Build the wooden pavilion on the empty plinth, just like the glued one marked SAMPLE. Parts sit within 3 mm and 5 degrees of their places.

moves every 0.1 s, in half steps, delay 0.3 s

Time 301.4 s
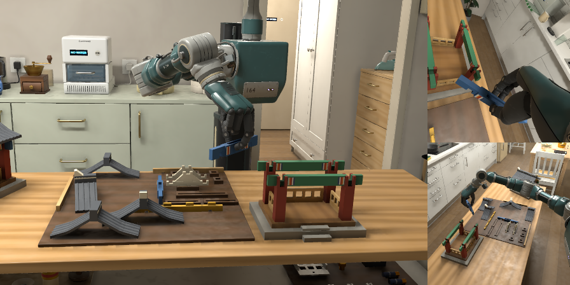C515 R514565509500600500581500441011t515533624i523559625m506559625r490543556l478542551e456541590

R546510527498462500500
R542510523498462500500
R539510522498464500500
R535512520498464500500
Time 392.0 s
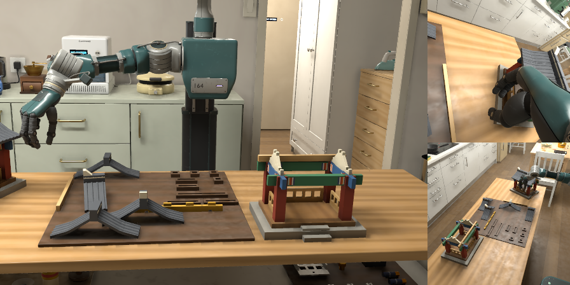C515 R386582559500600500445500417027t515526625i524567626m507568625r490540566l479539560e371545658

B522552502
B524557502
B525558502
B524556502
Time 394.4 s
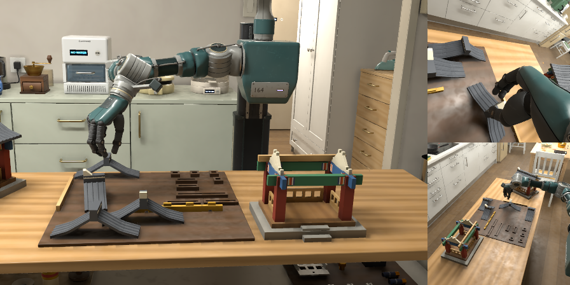C515 R432583544501600500436500423021t515529624i524565625m507566625r490540566l479539560e424544643

R451504517498536500500
R455506515500534502500
R459508515500534502500
R461508514500536500500
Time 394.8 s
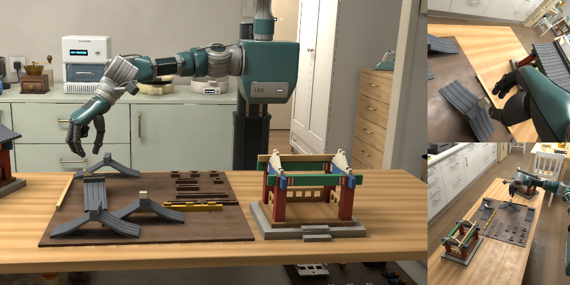C515 R420584548500600500420500440022t515528625i524565626m507566625r490540566l479539560e423544645

R463510514500536500500
R467514512500534502500
R473524510500532502500
R482542507500520502500
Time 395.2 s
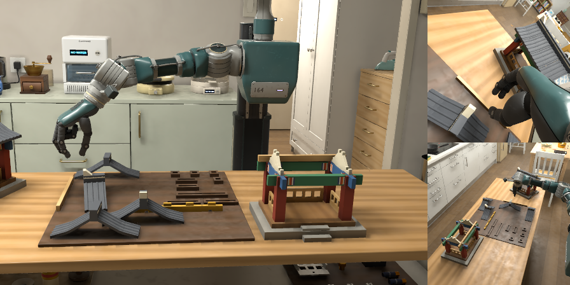C515 R409586551500600500406500465022t515528625i524565626m507566625r490540566l479539560e424545644

R494560504500508500500
R500560504
R502548504
R502526504e502504496
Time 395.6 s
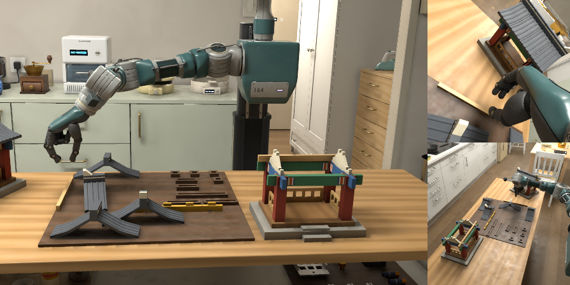C515 R402592552500600500401500486022t515528625i524565626m507566625r490540566l479539560e426547640

Re500496498
hold
hold
R502520496
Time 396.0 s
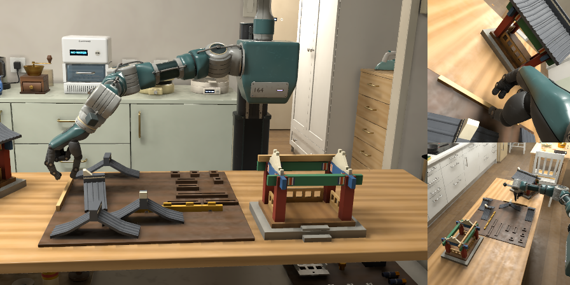C515 R402603552500600500401500487022t515528625i524565626m507566625r490540566l479539560e426550640

R501540492
R504548496500500498500
R502536500
R502518504
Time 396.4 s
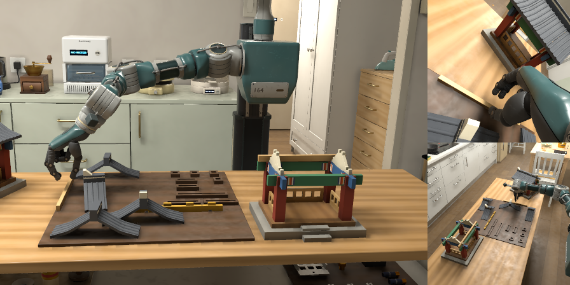C515 R402603552500600500401500487022t515528625i524565626m507566625r490540566l479539560e426550640

hold
hold
R502498502
Rt500503500i500496500m500497500
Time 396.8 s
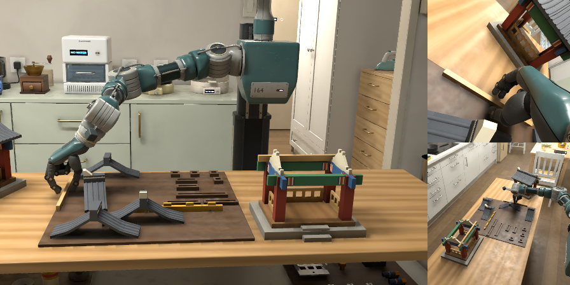C515 R402612551501600500401501487022t515528625i524565626m507566625r490540566l479539560e427552639

Rt500505500i500494500m500495500
Rt500505500i500494500m500495500
Rt500505500i500494500m500495500
Rt500505500i500494500m500495500
Rt500505500i500494500m500494500
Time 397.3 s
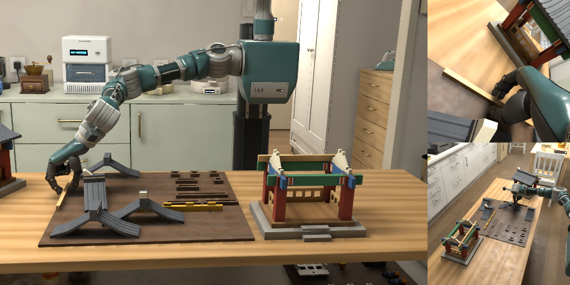C515 R402612551501600500401501487019t515530625i524563626m507564625r490540566l479539560e427552639

Rt500500499i500499499m500494499
Rt500505498i499496498m499498499
Rt501512496i498494498m499497498r500500498l500500498
Rt501518494i498492497m499496497r500500497
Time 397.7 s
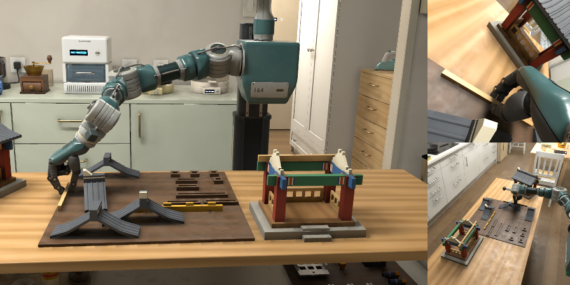C515 R402612551501600500401501487008t515535625i524557626m507558626r490540566l479539560e427552639

R502494502m500494497r500500497l501500497
R502478502t502516495i498491497r500500497l501501497
R502456502r500500497
R506432502500498500500r500500497l500500498
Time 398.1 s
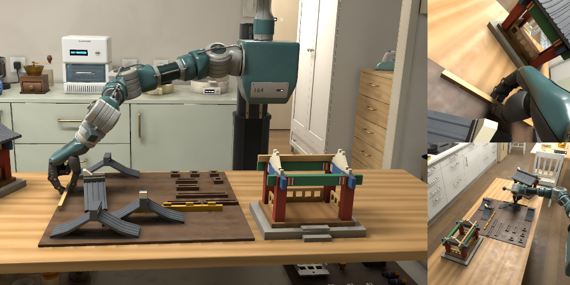C515 R402612551501600500401501487005t515535624i524555626m506556625r490540564l479539558e427552639

R512414503500494500500r500500497l500500498
R528402502500486500500
R548402501500478500500r500501497l500501498
R566410502500470500500
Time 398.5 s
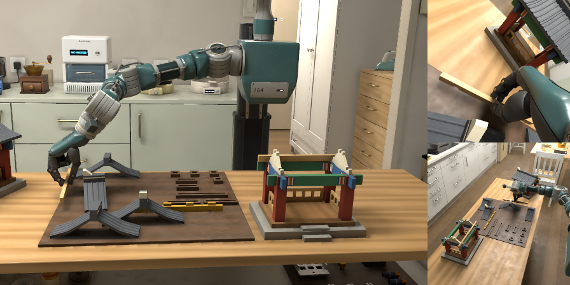C515 R403604551501600500401501486005t514536624i524555626m507557625r490540561l479540555e427550639

R580420501500466500500
R590428502500466500500t503515495m499493496r499501499l500501499
R598436502500466500500e500488498
R602446502500466500500e503488490
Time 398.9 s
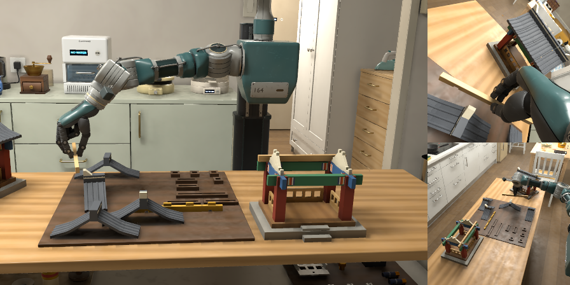C515 R412584551501600500404501471005t514536624i524555626m507557625r490541557l479540552e425545642

R604452501500468500500r500502499
R606456501502470500500
R608458501500472500500
R610462501500474498500
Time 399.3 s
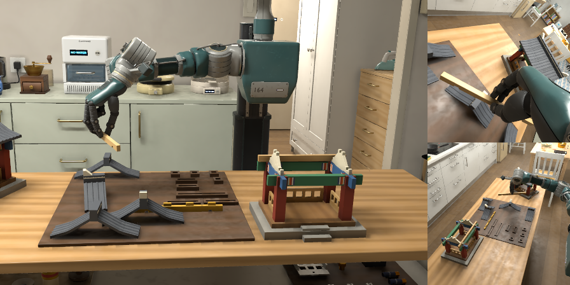C515 R431571551500600499414500448005t515536624i524555626m506556625r490541557l478541551e425542641

R610466503500476498500
R604470501500478500500
R596474502500482500500e531496454
R582478503500486500500
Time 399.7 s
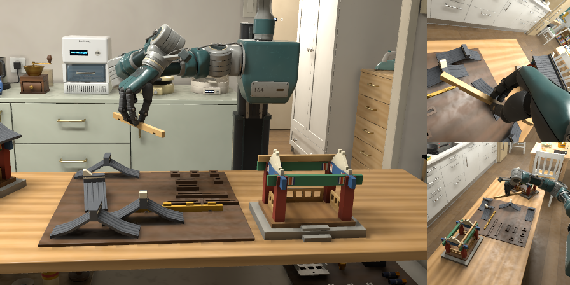C515 R451563551499600500425499433005t515536624i524555626m506556625r490543556l478541551e428543634

R566482504500490500500e524490468
R538492504e513492483
R514496501500498498500
hold
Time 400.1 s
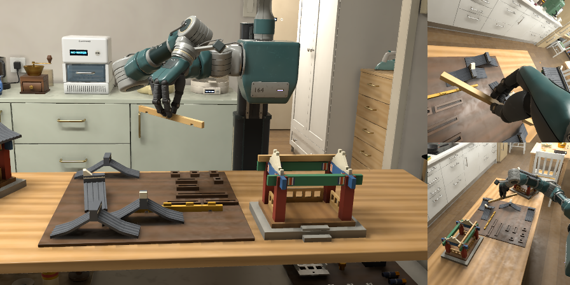C515 R474557551500600499437499422005t515536624i524555626m506556625r490543556l478541551e435543624

R500498502
hold
hold
R531500488500496500500e511488485
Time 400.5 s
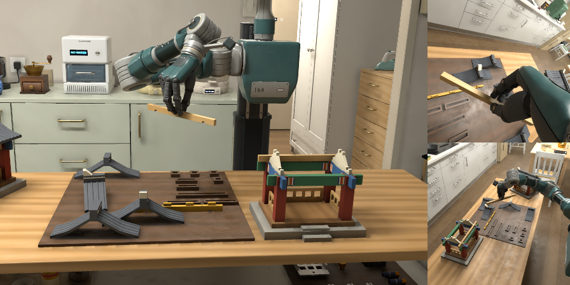C515 R479556552500600500439500421005t515536624i524555626m506556625r490543556l478541551e437542622

R562500472498490500500e528484466
R588498460496486500500
R597498456496486500500
R601498454496484500500
